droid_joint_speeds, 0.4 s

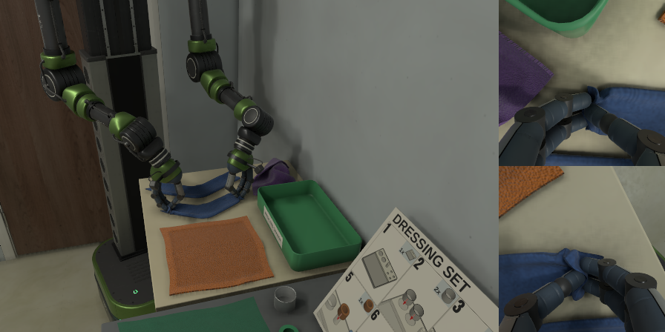R joints -21 -8 93 22 -49 145, 428 -57 837, 0 0 -100, -69 -73 0, 0, tips 0 -5 145, 12 7 146, -12 7 146. L joints 1 1 83 40 -77 95, 474 160 835, 0 0 -100, 23 -97 0, 0, tips 0 11 142, 12 1 145, -12 1 145. Torso joints 767. Base. Camera 1399 -403 1564, -73 47 -50, 53 85 2

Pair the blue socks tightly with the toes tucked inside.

[-0.01, -0.02, 0.26, -0.08, -0.21, 0.12, 1.00, 0.000, 0.000, 0.000, 0.000, 0.000, 0.000, 0.000, 0.000, 0.000, -0.02, -0.04, 0.28, -0.03, -0.17, 0.17, 1.00, 0.000, 0.000, 0.000, 0.000, 0.000, 0.000, 0.000, 0.000, 0.000, 0.001, 0.000, 0.000, 0.000]
